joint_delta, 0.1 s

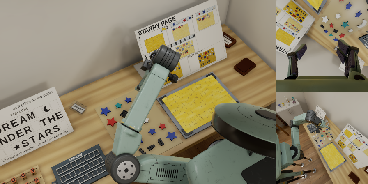R joints -72 108 45 116 77 104 89, 639 64 1111, 48 5 -88, -57 78 -26, 92. Torso joints 586. Base. Camera -101 448 2147, 54 -25 -80, -48 -88 -5

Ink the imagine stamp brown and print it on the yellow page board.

R491485557463537491478500 B500500500
